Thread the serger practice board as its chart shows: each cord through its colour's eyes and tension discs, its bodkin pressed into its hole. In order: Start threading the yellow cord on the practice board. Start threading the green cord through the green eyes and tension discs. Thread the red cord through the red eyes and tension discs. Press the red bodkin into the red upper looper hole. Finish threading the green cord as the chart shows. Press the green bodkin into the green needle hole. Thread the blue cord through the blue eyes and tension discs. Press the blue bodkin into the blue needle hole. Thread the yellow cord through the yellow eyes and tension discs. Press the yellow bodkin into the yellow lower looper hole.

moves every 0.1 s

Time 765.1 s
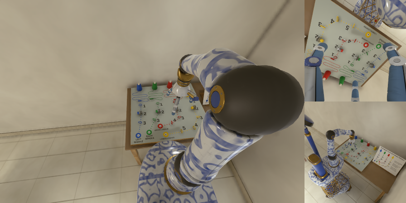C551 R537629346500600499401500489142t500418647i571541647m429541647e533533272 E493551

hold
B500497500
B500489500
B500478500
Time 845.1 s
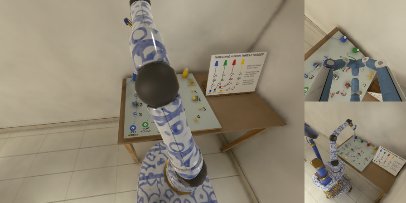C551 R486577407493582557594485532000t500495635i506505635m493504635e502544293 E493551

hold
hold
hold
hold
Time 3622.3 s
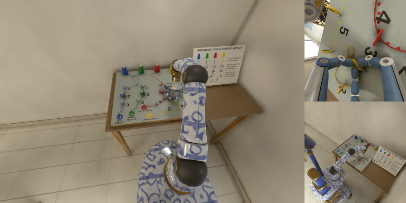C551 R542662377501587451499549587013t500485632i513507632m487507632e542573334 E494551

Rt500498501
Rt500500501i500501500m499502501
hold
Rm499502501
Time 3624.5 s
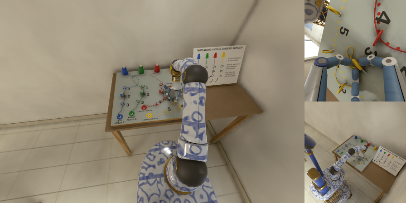C551 R542662377501587451499549587022t500481633i517510632m484509632e542572334 E494551

Ri502502501
Rm496504503
Ri501501501
hold
R500500500
Ri500501502
Ri500500501
Ri499500501
Rt500499500i501500500m496503502
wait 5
R501499500501500500500
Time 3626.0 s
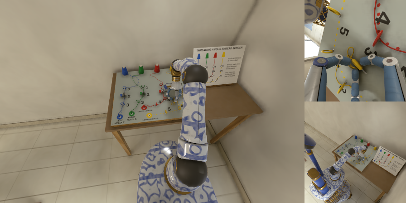C551 R542662377501587451499549587025t500480633i518510633m482510633e542572334 E494551

R501497499503500500500
R500494499505500500500
R499491499506500501500m499502501
R500489499508500501500m502499499
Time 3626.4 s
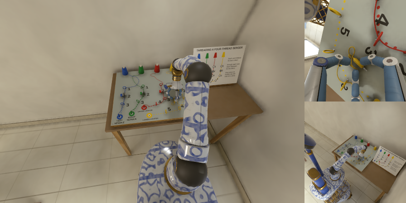C551 R542659377501591459498541591028t500480633i518510633m479513635e542567331 E494551

R500487499511500500500i499500500m503498498
R500485499512500500500m503497498
R500485498513500500500
R501487499513500500500
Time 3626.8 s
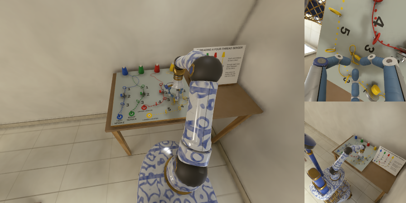C551 R542654377501597477498523597025t500480633i517510633m482511633e542556321 E494551

R500489499511500501500
R500493499507500501500
hold
hold
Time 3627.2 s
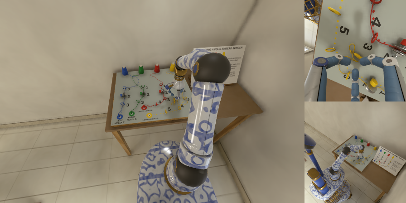C551 R542651377500599485498515599025t500480633i517510633m482510633e542551315 E494551

hold
R500498503500493501500t500505500i495497500m504497500
R500498505501485502500
R501500505502483502500m504498500
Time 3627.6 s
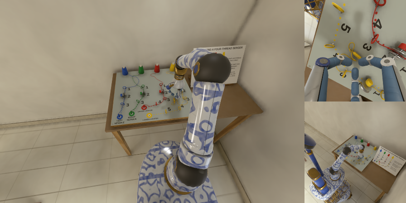C551 R542651378500599486484514598017t500484633i514508633m485508633e542551315 E494551

R501501505502482502500t500501499i498498498m502499499
R500503505501482503500t500501499i497498498m503499498
R500504505501482503500t500500499i499499499m501499499
R500503506502482502500i498499499m502499499
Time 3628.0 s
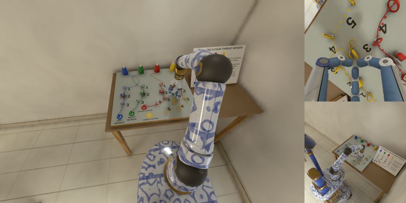C551 R542652381500599488457511590013t500485632i511506631m487507631e544552316 E494551

R500503506502482502500t500501500
R501504505502482502500t500501500
R501505505502482502500i499500500
R500504505502482502500t500500501i502501502m499500502
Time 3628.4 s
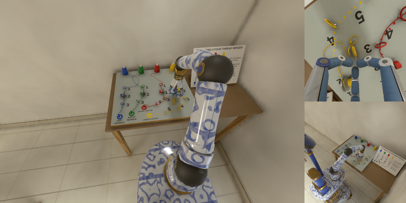C551 R542654383500600491434507575011t500486632i510506631m488507631e546553317 E494551

R501504505502482501500
R501504505502482501500i502501501
R500504505502483501500
R500503504501489501500
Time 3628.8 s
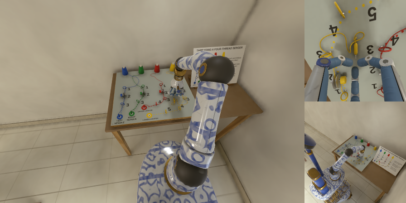C551 R543656385500600493417504555013t500485633i512507632m487507633e548555318 E494551

hold
hold
hold
R500504500500500500500
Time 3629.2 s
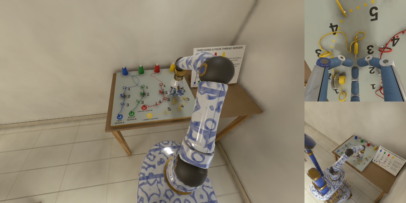C551 R543656386500600493416504554013t500485633i512507632m487507633e549555319 E494551

R500508500500499500500
R500511500
R500511499
R500510500
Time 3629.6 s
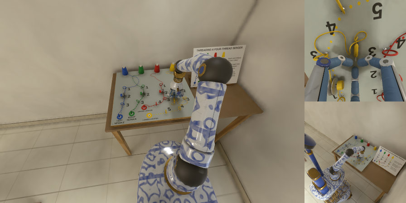C551 R543661385500600493415504553013t500485633i512507632m487507633e549557320 E494551

R500508500
R500506500
R500505500
hold
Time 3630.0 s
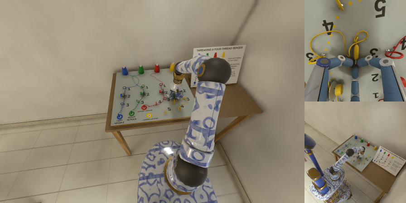C551 R543664386500600493415504553013t500485633i512507632m487507633e549558321 E494551

hold
hold
hold
R500501500
hold
hold
Rm500501500
hold
hold
hold
R500501500
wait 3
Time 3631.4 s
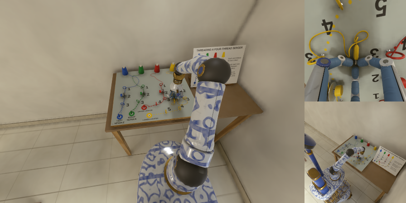C551 R543664386500600493415504553013t500485633i512507632m488507632e549558322 E494551

R499500499500502500500
R499499499500504500500
R500500500500503500500
R500500500
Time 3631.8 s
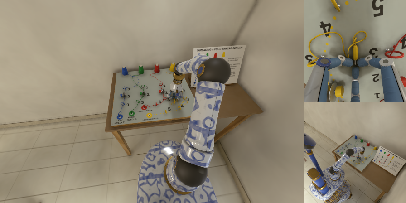C551 R542664385500600493418504557013t500485633i512507632m488508632e549558321 E494551

hold
R500500500
hold
hold
hold
Rm499500501
hold
hold
hold
R501499501
hold
hold
hold
Rm500500499
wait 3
R500500499500501500500
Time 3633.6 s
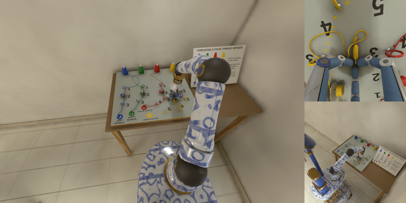C551 R543664386500600493418504557013t500485633i512507632m487507632e549558322 E494551

hold
hold
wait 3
Rt500505500i496498500m504498500
hold
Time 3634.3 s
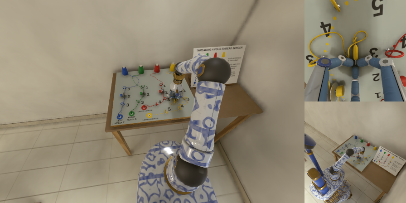C551 R543664385499600493418504557010t500488633i511506633m489507632e549558321 E494551

Rt500505500i496498500
Rt500505500i496498500m504498500
Rt500505500i496498500m504498500
Rt500499500i501500500m504498500
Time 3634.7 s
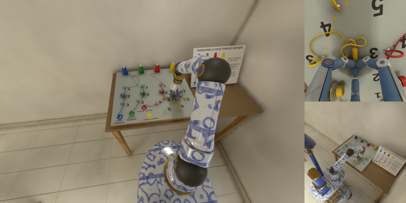C551 R543664385499600493418504557001t500493633i508505633m493505633e549558321 E494551

Rt500498499i501500499m504497500
Ri501500499m505497499
Rt500502499i498499499m501499499
Rt500505498i495498498m502499497
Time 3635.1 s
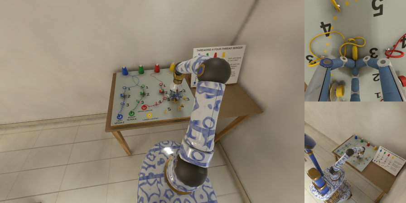C551 R543664385499600493418504557001t500491633i508505633m494503633e549558321 E494551

Rm502499497
hold
hold
hold
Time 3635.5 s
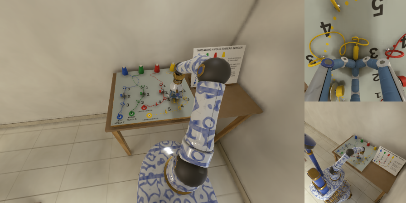C551 R543664385499600493418504557000t500492633i507505633m494504633e549558321 E494551

hold
R500497500
R500495500
R500494500
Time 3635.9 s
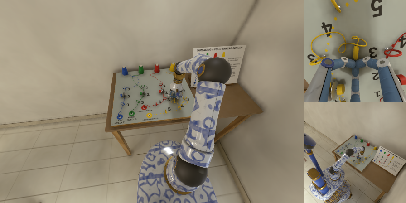C551 R543662385500600493418504557000t500492633i507505633m494504633e549557321 E494551

R500495500
R500495500
R500495500
R500496500
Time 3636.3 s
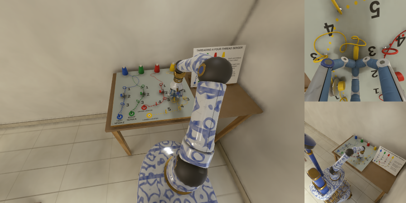C551 R543660386500600493418503557000t500492633i507505633m494504633e549557320 E494551

hold
hold
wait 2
R499497500504499500500
R499494501508498500500
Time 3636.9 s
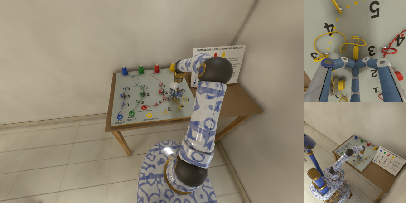C551 R542660385500600495418502557000t500492633i507505633m494504633e549556319 E494551

R500492502511498499500
R500492503513498499500
R499490503513498500500
R500490502513498500500
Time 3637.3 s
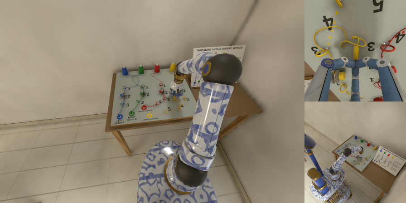C551 R542656387500599513416493554000t500492633i507505633m494504633e548549312 E494551

R501490502513498499500
R500490502513498499500
R500488502512500499500
R501486503510503499500
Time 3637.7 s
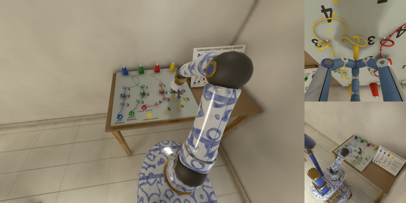C551 R542652389501595532415484550000t500492633i507505633m494504633e546544304 E494551

R501485503508504500500
R501485503506504500500
R502485502506505499500
R502484502506505499500
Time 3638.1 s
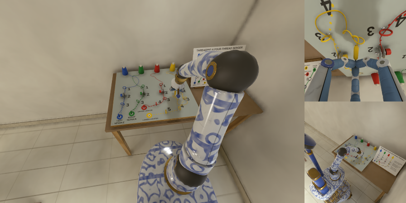C551 R543645390505591542418479554000t500492633i507505633m494504633e543541298 E494551

R502484501506504499500
R503485501506504499500
R502485502506505500500
R502485502505505500500
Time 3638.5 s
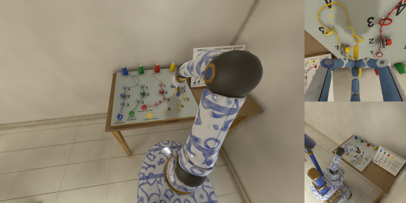C551 R544638391508586550422475557000t500492633i507505633m494504633e539538293 E494551

R502485501503506499500
R503485501502507499500
R503485502501507500500
R503485502501507500500
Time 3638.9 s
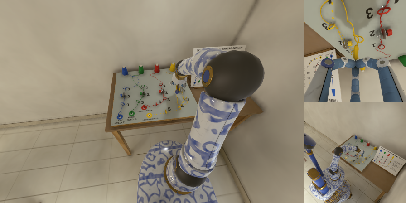C551 R546632392514585552427473563000t500492633i507505633m494504633e537537290 E494551

R503484502501507499500
R502484501501507499500
R502485501500507500500
R503485501500507500500
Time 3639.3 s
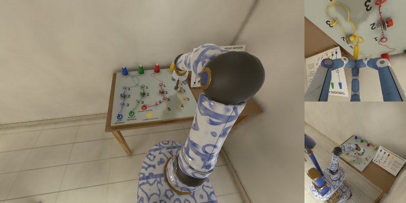C551 R547625393520584551434473570000t500492633i507505633m494504633e535536288 E494551

R503485501501508500500
R502485501501508499500
R502485500501507499500
R502484500500507500500
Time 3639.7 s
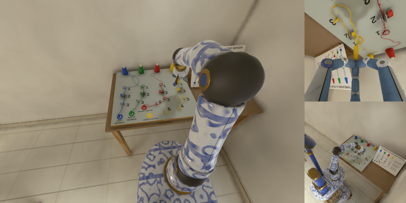C551 R548618393526583549442472577000t500492633i507505633m494504633e534536287 E494551

R502484499500507500500
R502485499500507500500
R502485499500508500500
R502485499500508500500
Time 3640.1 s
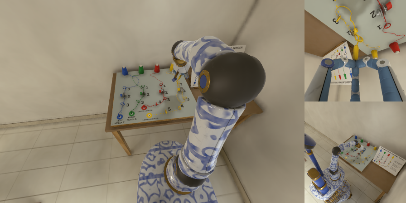C551 R549611392531583546452472583000t500492633i507505633m494504633e533535286 E494551

R501486499500507500500
R501487498500506500500
R501489499500505500500
R501491499500504500500
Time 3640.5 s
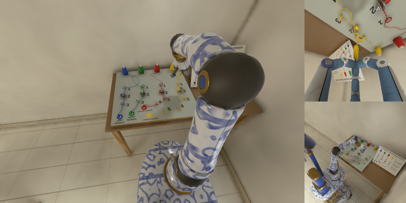C551 R550606392535583543460472587000t500492633i507505633m494504633e533535286 E494551

R501495499
hold
hold
hold
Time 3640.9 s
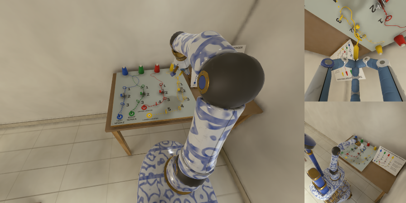C551 R550604391536583542461472588000t500492633i507505633m494504633e533535286 E494551

hold
hold
hold
hold
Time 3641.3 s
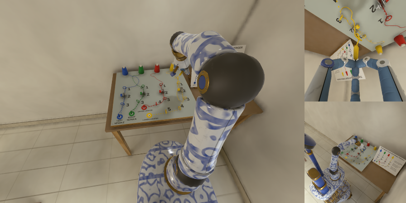C551 R550604391536583542461472588000t500492633i507505633m494504633e533535286 E494551

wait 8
R500500501
R501502503499501500500
R501505506
R502508508500501501500
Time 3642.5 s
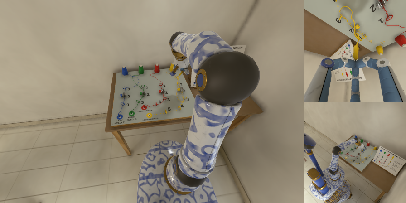C551 R550606393536584541462473588000t500492633i507505633m494504633e533536288 E494551

R502509509500502501500
R502510510499502501500
R502511511499502501500
R502513511499502501500
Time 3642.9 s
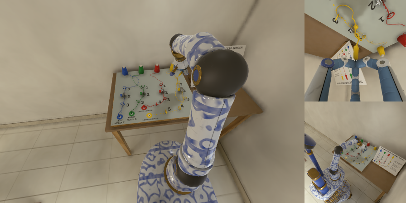C551 R551611398536585539466473590000t500492633i507505633m494504633e533538294 E494551

R500514511499503501500
R498515509499503501500
R497515507499503501500
R495516503499503501500
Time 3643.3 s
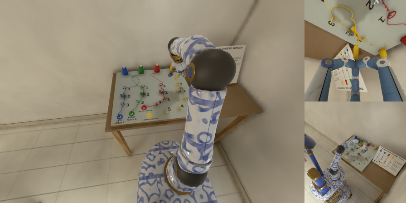C551 R551618401537586535470475592000t500492633i507505633m494504633e532541300 E494551

R493515501499504502500
R492515499499504502500
R492514497499504501500e500503506
R492514494499505501500
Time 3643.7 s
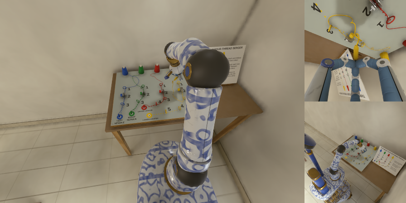C551 R547624400537587532477476594000t500492633i507505633m494504633e532543304 E494551

R492514493499505502500
R493514492499504502500
R495513491499504501500
R497513490498503501500
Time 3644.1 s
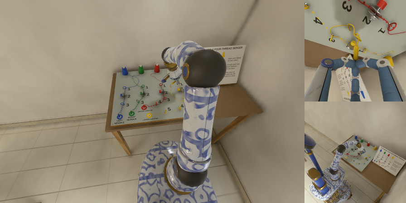C551 R544630396537588528484477596000t500492633i507505633m494504633e530543305 E494551

R499513489498502502500
R502513488498502502500
R504511488499502502500
R506511489499502502500
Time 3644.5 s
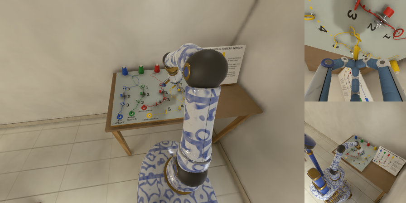C551 R545636391536590525487478597000t500492633i507505633m494504633e531543304 E494551

R507511488498502502500
R508510488498502502500
R510509489499502502500
R512509489499502502500
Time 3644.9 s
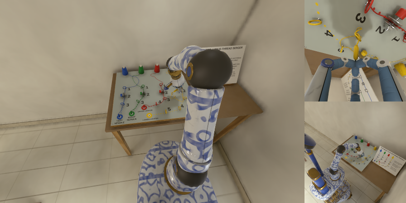C551 R549641386534591522491480597000t500492633i507505633m494504633e532542302 E494551

R512508490
R512508490499501501500
R513508491498502502500
R513507491
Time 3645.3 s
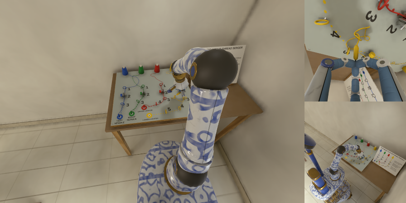C551 R555644382532593520494481598000t500492633i507505633m494504633e534542301 E494551

R513507491499501501500
R513507491499501501500
R513508491499501502500
R512507489499501502500
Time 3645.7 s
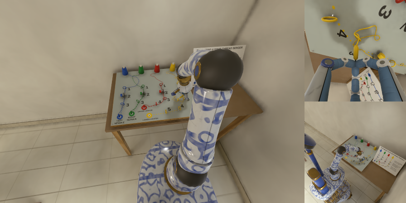C551 R560648377530594518495482598000t500492633i507505633m494504633e536541301 E494551

R511506488499501501500
R510507488499501501500
R509506487499501501500
R508505486
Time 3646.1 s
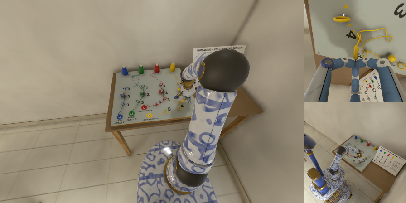C551 R564650372529594517497483599000t500492633i507505633m494504633e538540299 E494551

R506505486
R504505488499500501500
R503504490
R503503491
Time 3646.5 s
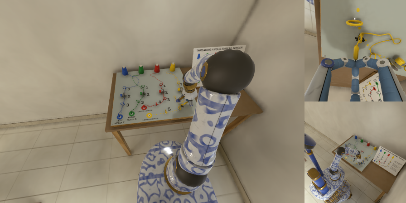C551 R566653367528595516497484599000t500492633i507505633m494504633e539539297 E494551

R502502493
R501501497
R501500499
hold
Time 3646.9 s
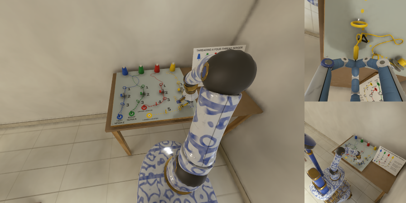C551 R566653365528595516497484599000t500492633i507505633m494504633e539539296 E494551

hold
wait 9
R499500499
R498499498500501501500
R497499497
